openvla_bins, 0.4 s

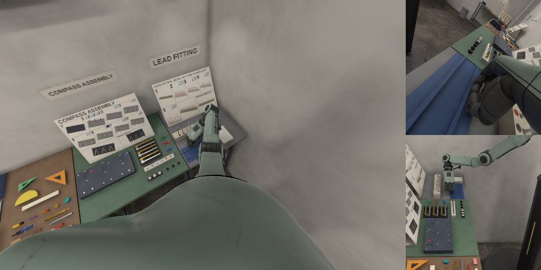R -54 63 981, -8 61 79, -83 40 -40, 0, tips 22 48 128, 26 64 130, 8 52 89, -13 49 79. Base. Head 14 56. Camera 1651, 0 -56 -83

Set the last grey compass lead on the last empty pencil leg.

127 126 127 128 128 128 0 128 127 127 128 127 126 128 128 125 128 128 125 128 128 128 128 128
